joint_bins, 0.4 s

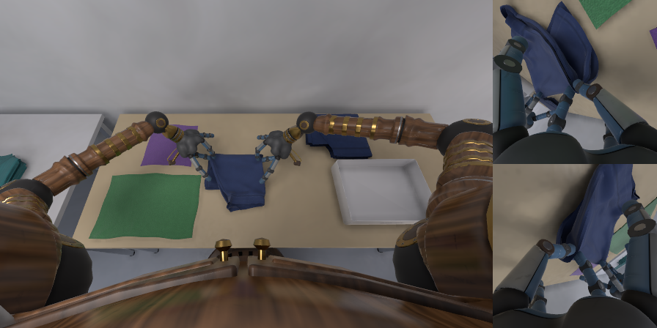R joints 54 72 -120 105 93 -42 -45, 552 -82 894, -7 58 -81, 6 82 57, 0, tips 0 -11 175, 116 0 177, 0 9 175, -129 0 171. L joints 66 58 -108 101 88 -62 -57, 572 152 893, -8 -58 -81, -5 81 -58, 0, tips 0 8 182, 116 0 177, 0 -11 183, -128 0 172. Torso joints 480. Base. Camera 101 -2 1705, 47 -1 -89, -3 -100 0

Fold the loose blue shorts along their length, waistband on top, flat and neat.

125 125 126 119 131 130 121 0 128 128 128 128 128 128 128 128 128 128 128 128 125 124 128 119 128 130 122 0 128 128 128 128 128 128 128 128 128 128 128 128 127 128 128 128
